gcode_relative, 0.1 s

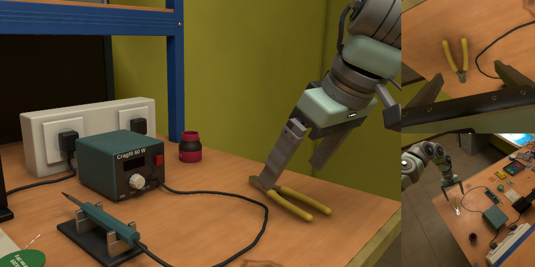R 510 -133 74, -10 -48 -87, 99 -16 -2, 110. Base. Camera 982 120 269, -70 -67 -26, -69 72 0

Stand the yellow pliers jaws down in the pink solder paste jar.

G91 G1 X-4.7 Y2.1 Z-2.1 A-0.7 B-0.5 C-2.0 S110.0
